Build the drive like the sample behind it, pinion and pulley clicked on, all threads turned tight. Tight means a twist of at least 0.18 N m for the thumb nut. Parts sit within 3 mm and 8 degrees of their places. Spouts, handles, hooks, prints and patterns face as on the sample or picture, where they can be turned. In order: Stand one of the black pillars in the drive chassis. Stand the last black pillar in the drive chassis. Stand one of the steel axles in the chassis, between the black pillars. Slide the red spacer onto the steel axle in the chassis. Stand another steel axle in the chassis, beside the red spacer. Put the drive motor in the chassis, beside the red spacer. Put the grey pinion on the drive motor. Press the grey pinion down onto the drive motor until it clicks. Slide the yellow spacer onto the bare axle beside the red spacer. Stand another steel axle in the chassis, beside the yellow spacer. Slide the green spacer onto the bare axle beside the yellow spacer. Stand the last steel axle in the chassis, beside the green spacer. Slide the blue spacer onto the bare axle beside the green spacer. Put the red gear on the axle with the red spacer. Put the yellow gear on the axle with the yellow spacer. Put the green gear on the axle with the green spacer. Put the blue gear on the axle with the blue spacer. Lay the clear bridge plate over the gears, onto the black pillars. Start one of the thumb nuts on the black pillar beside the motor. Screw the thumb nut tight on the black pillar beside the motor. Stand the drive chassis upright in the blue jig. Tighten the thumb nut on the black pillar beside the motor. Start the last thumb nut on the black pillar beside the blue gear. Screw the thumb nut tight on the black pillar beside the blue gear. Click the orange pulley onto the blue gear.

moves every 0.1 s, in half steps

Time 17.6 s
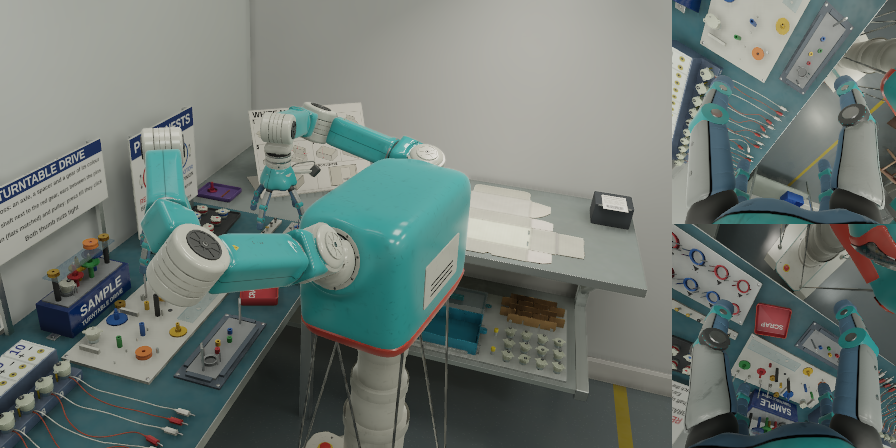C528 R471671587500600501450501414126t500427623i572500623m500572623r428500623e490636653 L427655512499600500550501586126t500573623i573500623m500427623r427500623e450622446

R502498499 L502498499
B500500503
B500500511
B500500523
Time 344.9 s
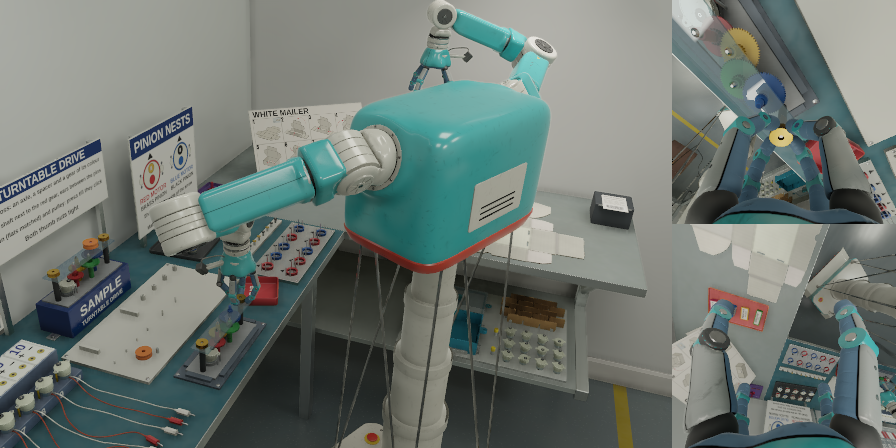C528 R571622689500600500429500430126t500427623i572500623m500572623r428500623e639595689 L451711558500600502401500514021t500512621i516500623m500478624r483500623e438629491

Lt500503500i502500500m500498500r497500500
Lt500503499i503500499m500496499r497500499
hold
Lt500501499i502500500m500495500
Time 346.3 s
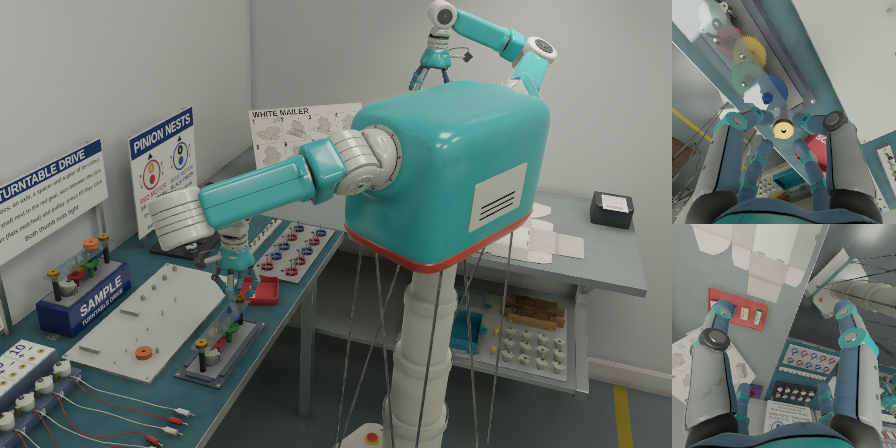C528 R571622689500600500429500430126t500427623i572500623m500572623r428500623e639595689 L449705557500600502400500509039t500524622i525500623m500472623r474500623e438626489

L447472466500464500500
L435498455500458500500t500504501
L434512453500456500500
L436514457499454498500r499500500
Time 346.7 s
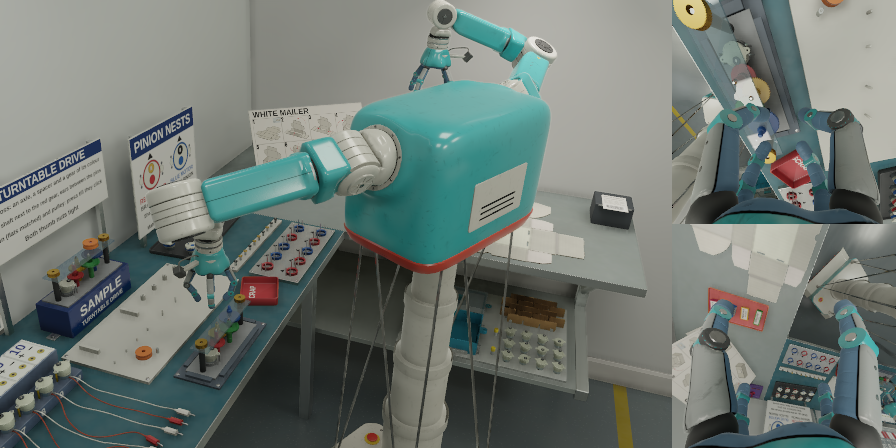C528 R571622689500600500429500430126t500427623i572500623m500572623r428500623e639595689 L435705548500600502402501478047t500530623i530500623m500470623r470500623e440619482

L438514460497456499500
L440516459498456501500
L441514460500456500500
L440514459500456500500
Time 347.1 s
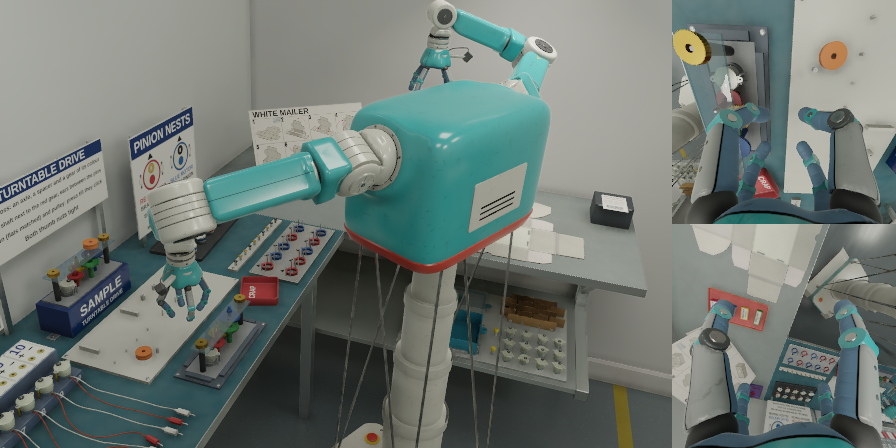C528 R571622689500600500429500430126t500427623i572500623m500572623r428500623e639595689 L422708539501600501415501448047t500530623i530500623m500469623r470500623e441617480

L440514459498456501500
L438516460498456501500
L437518458500456500500
L440522459500460500500
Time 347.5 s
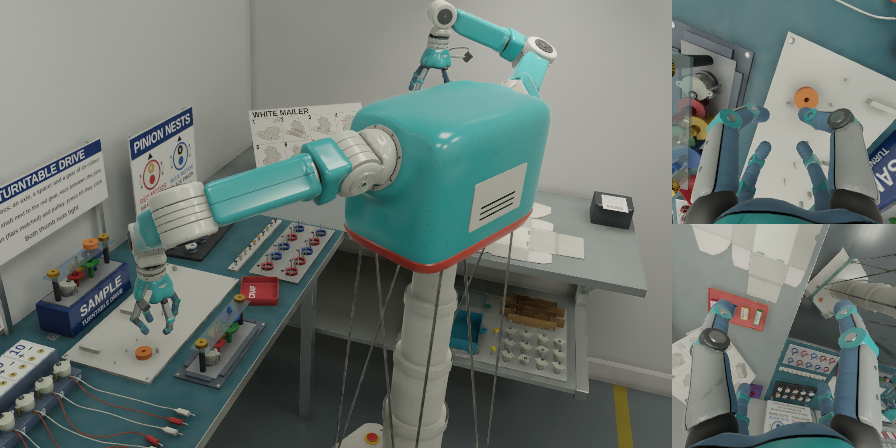C528 R571622689500600500429500430126t500427623i572500623m500572623r428500623e639595689 L408713530501600501436501423047t500530623i530500623m500469623r470500623e442619479

L451530468500466500500
L467536477498474501500
L483532485498484501500
L494520495501492502500
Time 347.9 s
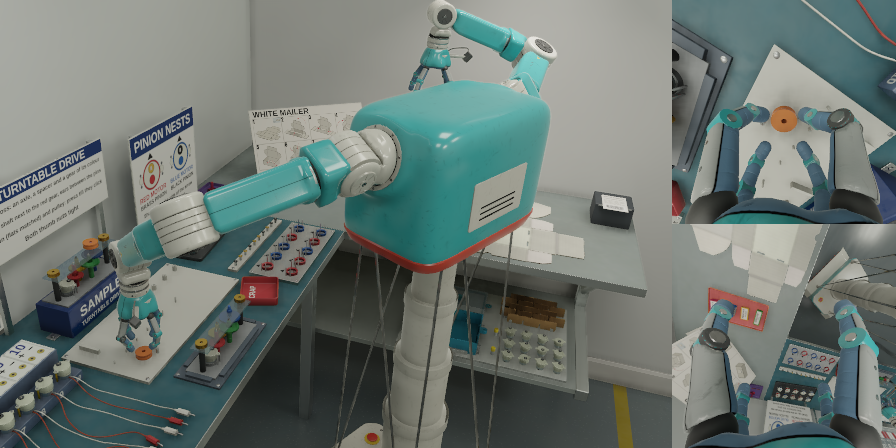C528 R571622689500600500429500430126t500427623i572500623m500572623r428500623e639595689 L402720526501600501450501413047t500530623i530500623m500469623r470500623e441624481

L500510500501498502500
hold
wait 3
L502498499
hold
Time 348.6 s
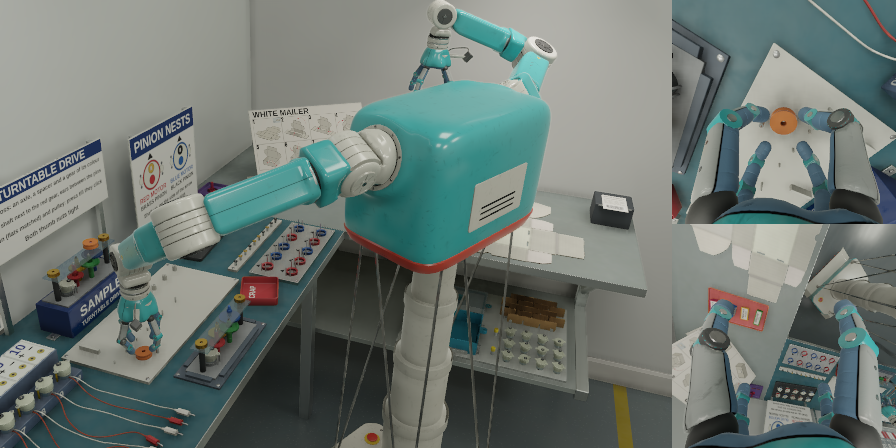C528 R571622689500600500429500430126t500427623i572500623m500572623r428500623e639595689 L402721526500600501450501413047t500530623i530500623m500469623r470500623e442625481

hold
L500504500
L501514502
L502522503501500502500
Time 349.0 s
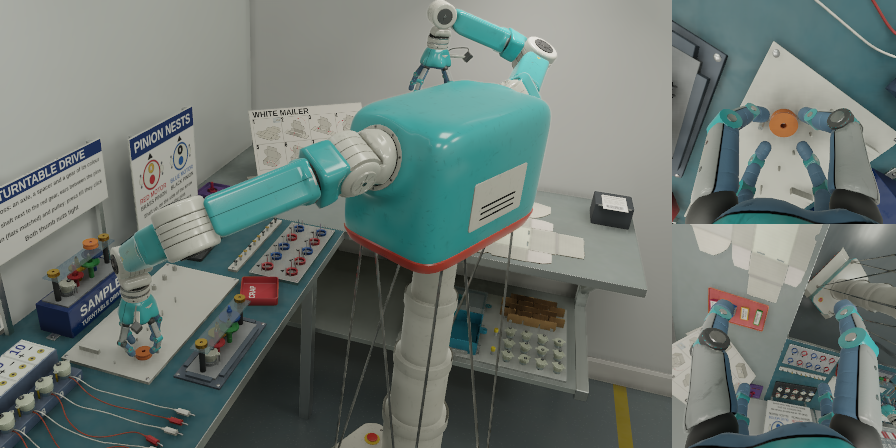C528 R571622689500600500429500430126t500427623i572500623m500572623r428500623e639595689 L402723527500600501450501413047t500530623i530500623m500469623r470500623e442627482

L501526502t500496500i497500501m500505500r504500500e498514511
L501522502t500488500i489500501m500513500r512500500
L500512500t500488500
L502506499t500497499i495500499m500505499r504500499
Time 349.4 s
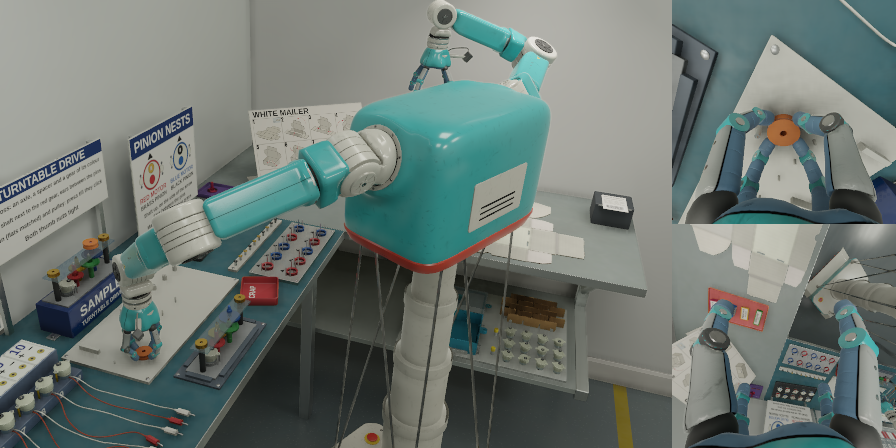C528 R571622689500600500429500430126t500427623i572500623m500572623r428500623e639595689 L402727527500600502450501413032t500522624i523500624m500476625r477500624e441629484

Lt500490494i484500492m500517491r516500492
Lt500480488i471500482m500531480r529500482
Lt500474484i465500475m500537474r536500475
Lt500477487i469500480m500533479r532500480
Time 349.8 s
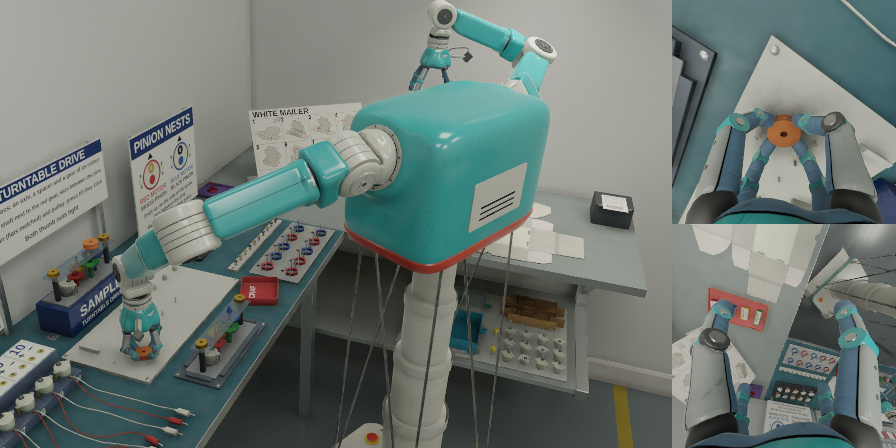C528 R571622689500600500429500430126t500427623i572500623m500572623r428500623e639595689 L402728527500600502450501413029t500521622i521500622m500478622r478500622e441629484

Lt500482491i476500486m500526485r525500486
L500496500i476500487
L500486500
L503472501
L513452505500490500500
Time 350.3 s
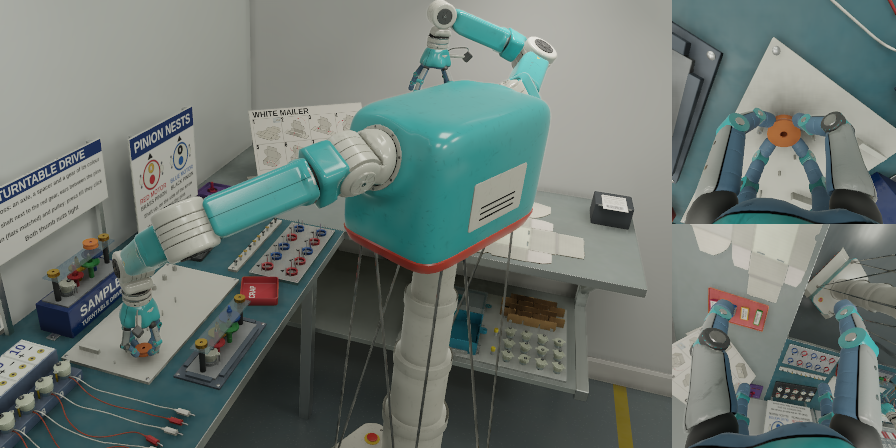C528 R571622689500600500429500430126t500427623i572500623m500572623r428500623e639595689 L402724527500600502451501413030t500521622i521500622m500478622r478500622e441628483

L526440513500478500500
L543444524500468500500
L556458532500464500500
L562468533500462500500
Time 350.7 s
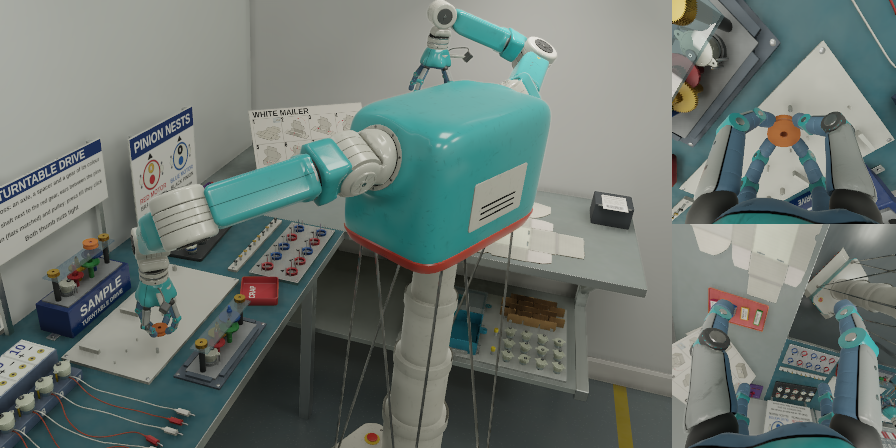C528 R571622689500600500429500430126t500427623i572500623m500572623r428500623e639595689 L412714533499600501473501404030t500521622i521500622m500478622r478500622e442620479

L559472532500462500500
L558474531500462500500
L558476531500462500500
L558476531500462500500
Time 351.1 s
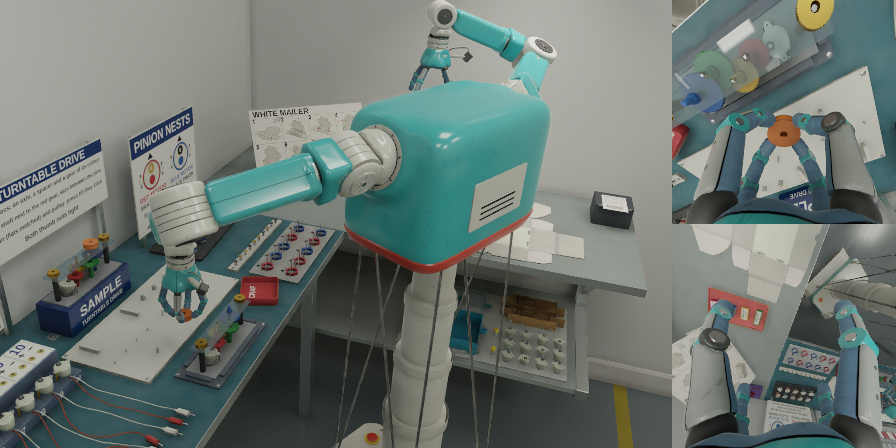C528 R571622689500600500429500430126t500427623i572500623m500572623r428500623e639595689 L425709539499600501500501400030t500521622i521500622m500478622r478500622e442618478

L559474532502462499500
L560474534502462499500
L559476532500464500500
L554480529499470498500
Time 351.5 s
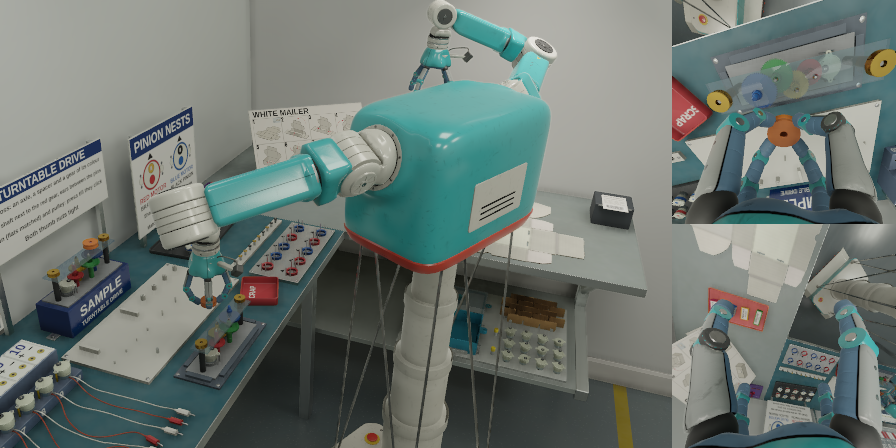C528 R571622689500600500429500430126t500427623i572500623m500572623r428500623e639595689 L437704546500600501526501404030t500521622i521500622m500478622r478500622e441619479

L546484524499476498500
L531492517500484500500
L518500509500492500500
L509502503
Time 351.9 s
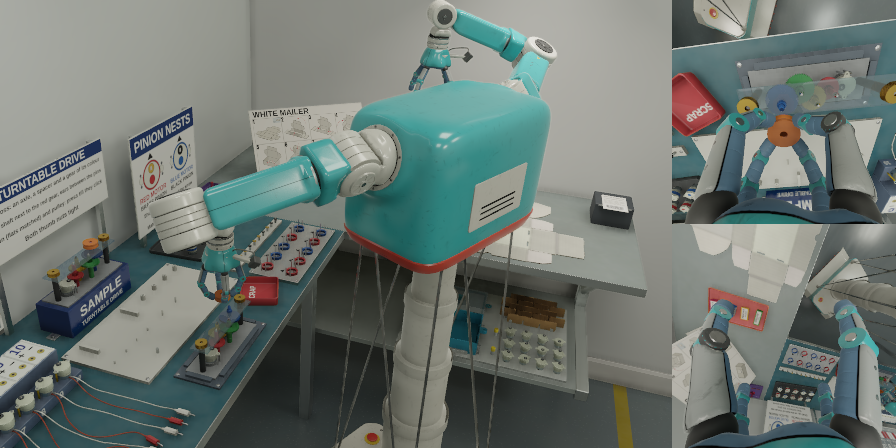C528 R571622689500600500429500430126t500427623i572500623m500572623r428500623e639595689 L443703550500600501536501407030t500521622i521500622m500478622r478500622e441622481

hold
hold
L502498499
hold
hold
L500498500
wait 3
L508504497
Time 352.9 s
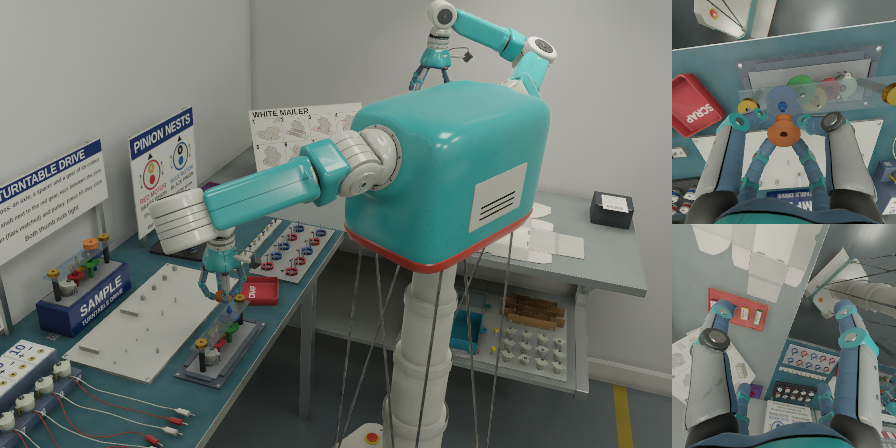C528 R571622689500600500429500430126t500427623i572500623m500572623r428500623e639595689 L443703550500600501536501407030t500521622i521500622m500478622r478500622e441623482

L514512495
L515516494
L515514494503500501500
L511514498
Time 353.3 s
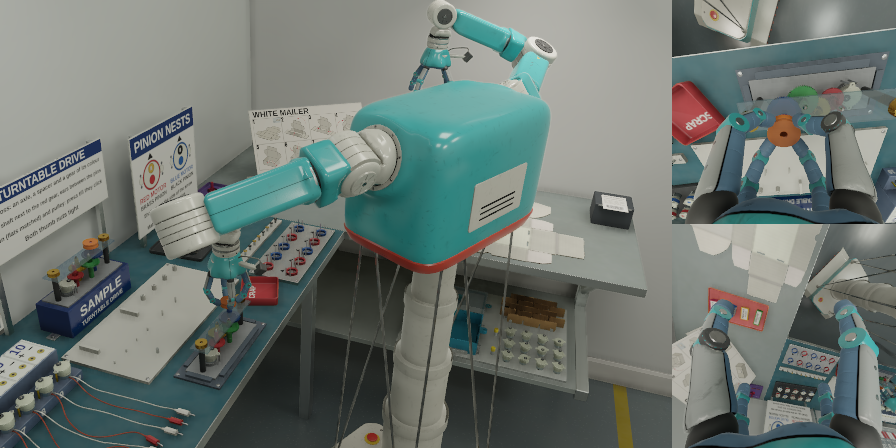C528 R571622689500600500429500430126t500427623i572500623m500572623r428500623e639595689 L447707549500600502536502407030t500521622i521500622m500478622r478500622e442625481

L505514497
L502512499
L500508500
L500504500i476501487m499527485r525501486
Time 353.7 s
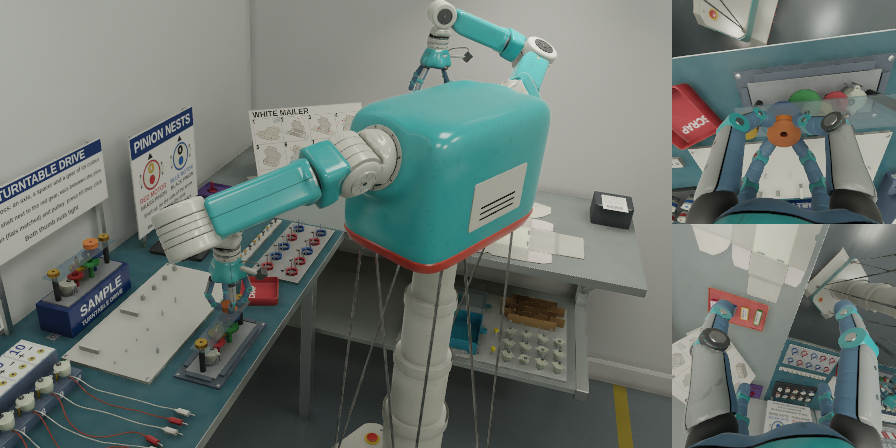C528 R571622689500600500429500430126t500427623i572500623m500572623r428500623e639595689 L447709549500600502536502407030t500521622i521500622m500478622r478500622e442627481

Lt500481490i475501486m499528484r527501485
Lt500478488i471501483m499531481r530501482
Lt500476486i468501480m499534477r533501478
Lt500475485i467501478m499535475r534501477
L502504499i467501478m499535475r534501477
L502508499i467501478m499535476r534501477
L501510497
L501514497
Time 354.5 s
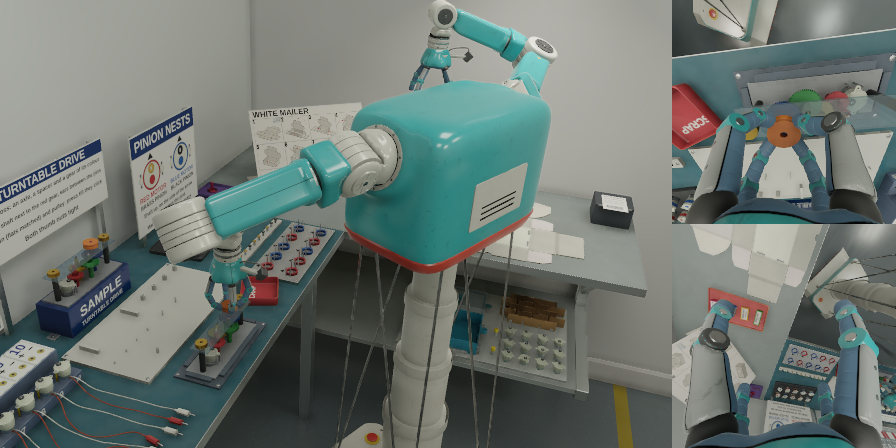C528 R572622689500600500429500430126t500427623i572500623m500572623r428500623e639595689 L447710549500600502536502407029t500521622i521500622m500478622r478500622e442627481

L501516497i467501479m499535476
L501520497i466500477
L501522497
L502524496
L501520497
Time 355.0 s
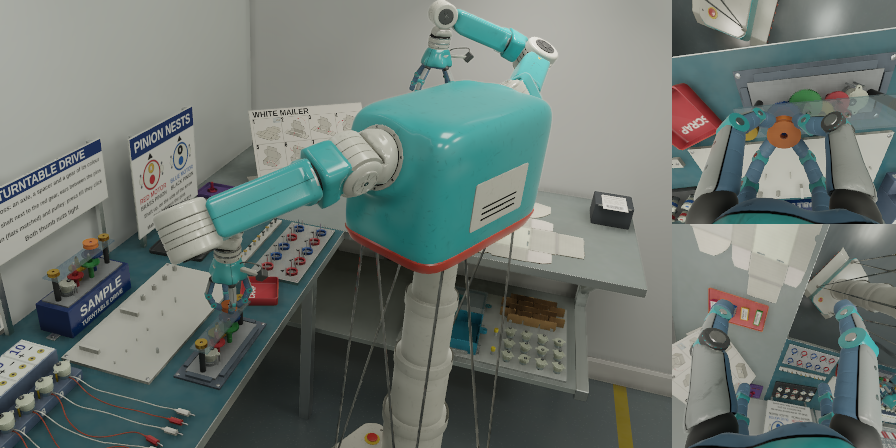C528 R572622689500600500429500430126t500427623i572500623m500572623r428500623e639595689 L447710549499600502536502407029t500521622i521500622m500478622r478500621e442627481

L501512497
L501506497
L501500497
L501496497
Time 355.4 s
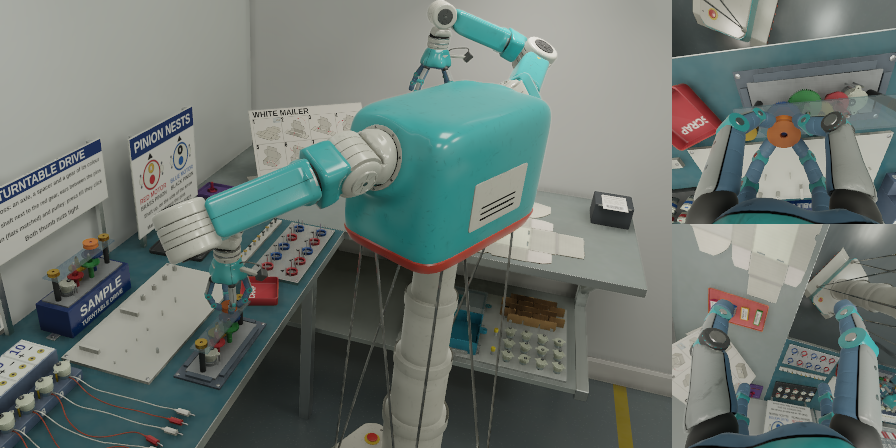C528 R572622689500600500429500430126t500427623i572500623m500572623r428500623e639595689 L447710549500600502536502407029t500521622i521500622m500478622r478500622e442627481

L502494499
L502494499t500478487i469500480m500532479r531500480
Lt500483492i475500487m500526486r525500487
L500496500
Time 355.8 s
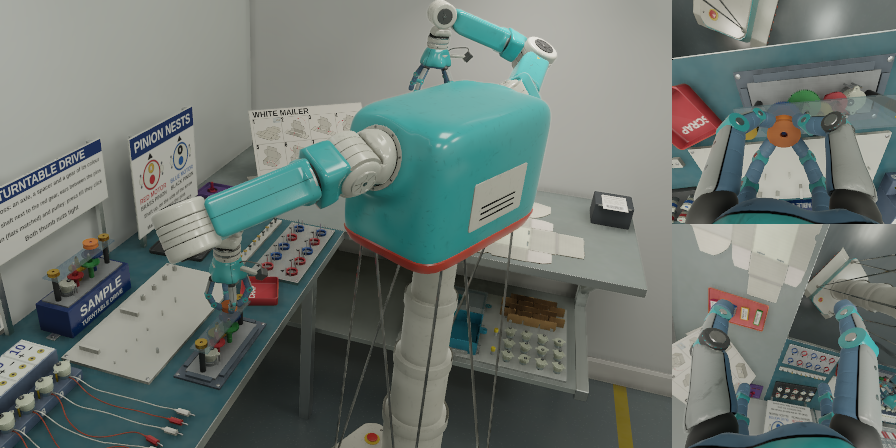C528 R571622689500600500429500430126t500427623i572500623m500572623r428500623e639595689 L447709549500600502536502407029t500521622i521500622m500478622r478500622e442627481

Li475500486
Lt500482491
L500500500
L502502499t500486493i480500490m500521490r520500490
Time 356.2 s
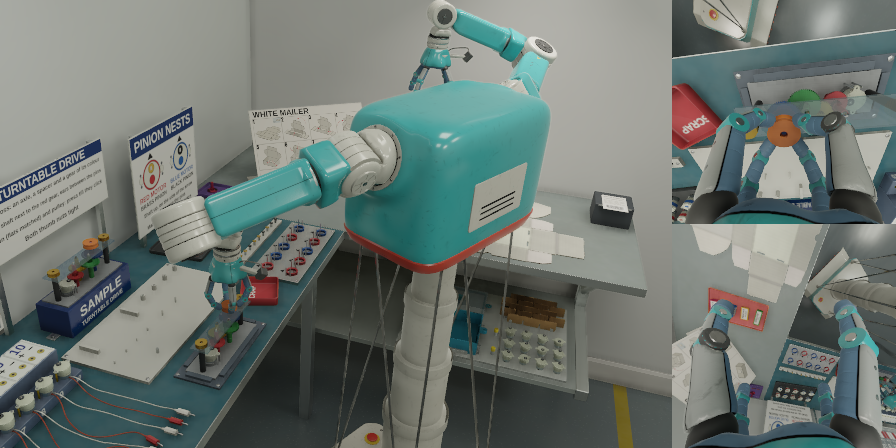C528 R571622689500600500429500430126t500427623i572500623m500572623r428500623e639595689 L447709549500600502536502407030t500521622i521500622m500478622r478500622e442627481

Lt500495498i493500497m500507497r507500497
Lt500501500i501500500m500499500r499500500
Lt500502500i502500500m500498500r498500500
Lt500503500i503500500m500497500r497500500
Lt500504500i504500500m500497500r496500500
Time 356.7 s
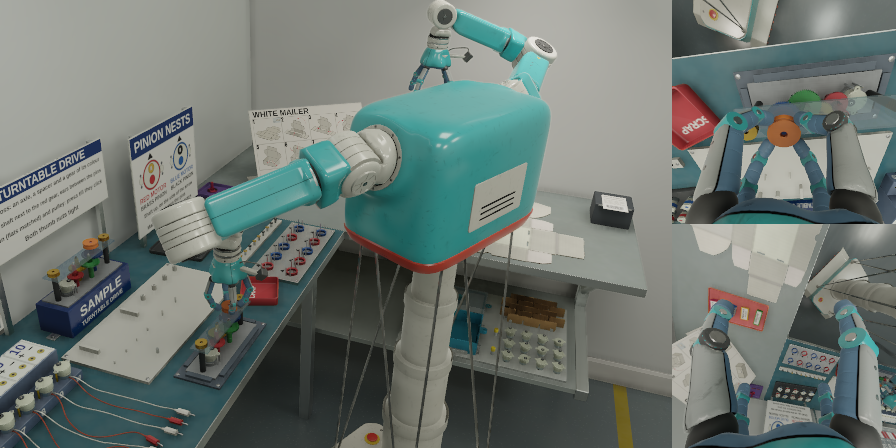C528 R571622689500600500429500430126t500427623i572500623m500572623r428500623e639595689 L447710549500600502536502407035t500524622i524500623m500475623r475500622e442627481

Lt500506500i506500500m500495500r495500500
L500498500
hold
Lt500501501r498500501
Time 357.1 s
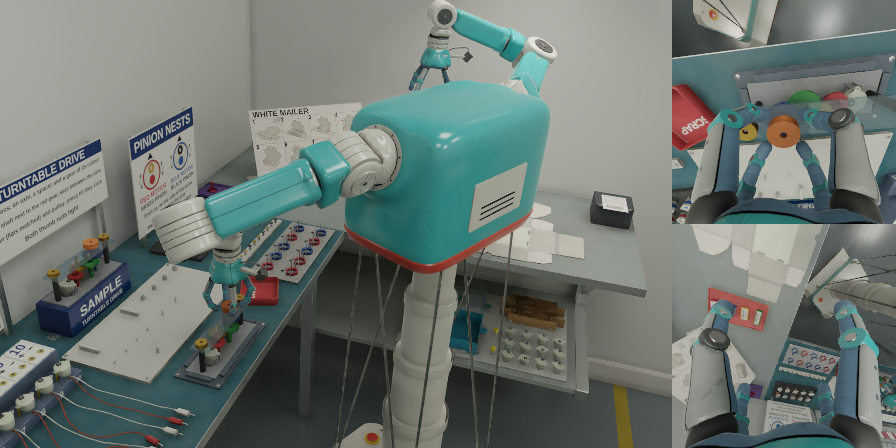C528 R571622689500600500429500430126t500427623i572500623m500572623r428500623e639595689 L447710549500600502536502407046t500530623i530500623m500470623r470500623e442627481

hold
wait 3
L500484500
L500468500
L500442500e493460497
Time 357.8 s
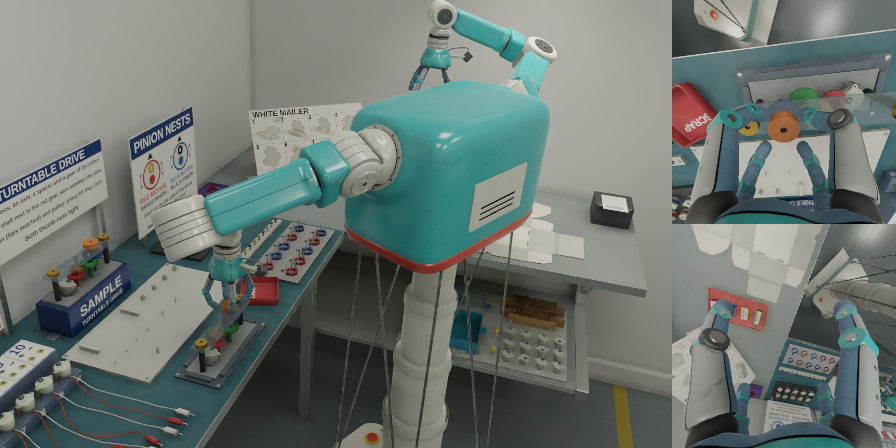C528 R571622689500600500429500430126t500427623i572500623m500572623r428500623e639595689 L447707549500600502536502407046t500530623i530500623m500470623r470500623e442625481

L501418497t500504500i504500501m500496501r496500500e494442492
L503406486t500513500i513500501m500487501r488500500e502428482
L504406471499498498500t500514500i514500501m500486501r487500500e510414472
L509422443i511500500m500489500
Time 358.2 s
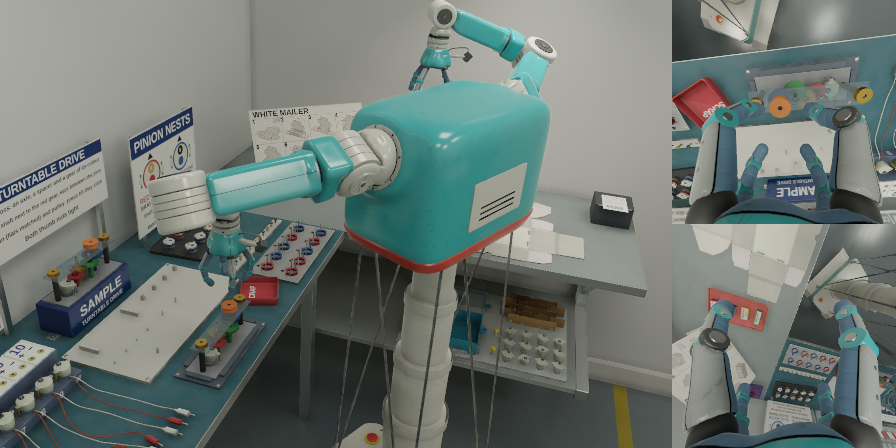C528 R571622689500600500429500430126t500427623i572500623m500572623r428500623e639595689 L447689546500600502536501407065t500540624i539500624m500462624r461500623e442610477

L512444422500498500500
L513462420500498500500
L511472434
L507482457499498498500
